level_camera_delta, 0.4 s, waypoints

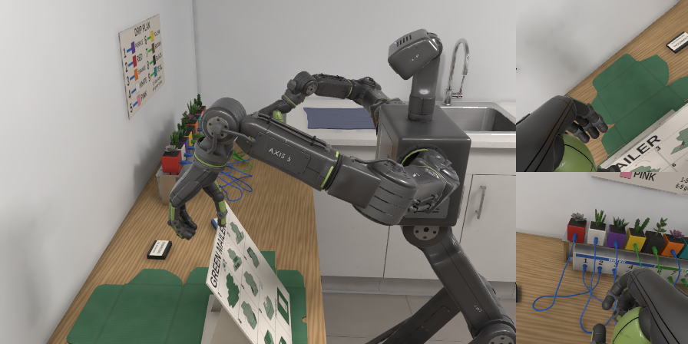R 21 567 1524, -15 90 -41, -94 -1 33, 10, tips 17 30 106, 18 65 108, 6 44 74, -10 40 66, -21 39 59. L -101 471 806, 28 96 2, 95 -27 -12, 44, tips 15 -18 124, 21 -76 125, 4 -76 125, -13 -77 122, -28 -79 109. Base. Camera 764, 0 41 91, 100 1 0

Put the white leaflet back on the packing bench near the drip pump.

R500500500t499500500i500500500m500500500r500500499l500500499 L509515500500500500490t500495500i500505500m500505500r500506500l500504500 B500500500
